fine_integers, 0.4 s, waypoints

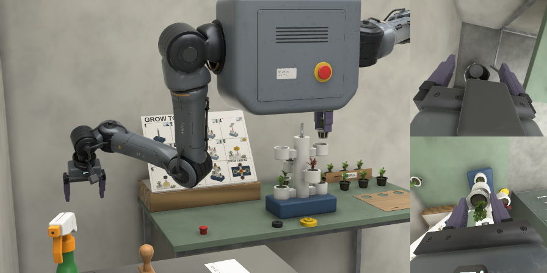R 456 -390 303, 0 -1 -100, -100 -3 0, 47. L 448 460 151, 43 0 -90, 0 -100 0, 94. Base. Camera -1192 606 624, 93 -31 -18, -32 -95 -2
45623,-39001,30291,22507,-21883,112,4684,44793,45989,15105,-30616,-21,-6981,9400,0,0,0

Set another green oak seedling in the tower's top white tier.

45142,-37855,29852,22463,-21906,10,4659,44820,45966,15115,-30617,-25,-6979,9400,-35,4,0
